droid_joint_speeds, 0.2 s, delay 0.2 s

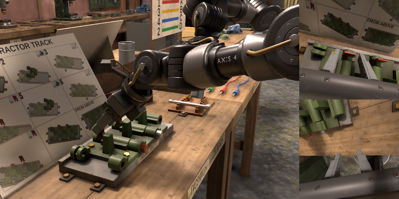R joints 5 31 -24 114 -84 -48 142, 338 -198 117, 14 33 -93, -37 -86 -36, 36. L joints 22 -8 -49 59 10 -42 20, 574 -73 76, 61 -27 -74, -39 -92 0, 46. Torso joints 945. Base. Camera 427 618 380, 5 -94 -33, -100 -5 0

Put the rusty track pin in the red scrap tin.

[0.00, 0.00, 0.00, -0.02, 0.01, 0.00, -0.02, 0.67, 0.03, -0.01, -0.04, -0.07, -0.02, 0.04, 0.06, 0.58, 0.002, 0.000, 0.000, 0.00]
